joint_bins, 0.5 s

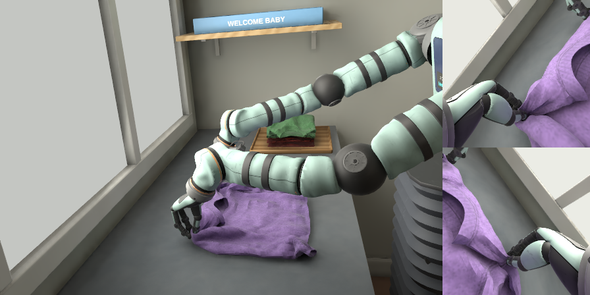R joints 71 12 -46 34 56 -59 39, 680 -61 811, -6 -1 -100, 98 21 -6, 0, tips 13 33 105, 19 43 106, 5 43 106. L joints 58 21 -25 49 51 -68 30, 678 184 811, -7 1 -100, -98 17 7, 0, tips 13 -30 105, 19 -41 105, 4 -39 106. Torso joints 250. Base. Camera 406 958 1290, 21 -92 -32, -98 -20 -9

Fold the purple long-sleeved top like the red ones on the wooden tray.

130 124 128 116 128 136 120 0 128 128 128 128 128 128 128 128 128 129 126 127 120 127 135 123 0 128 128 128 128 128 128 128 128 128 128 128 128 128
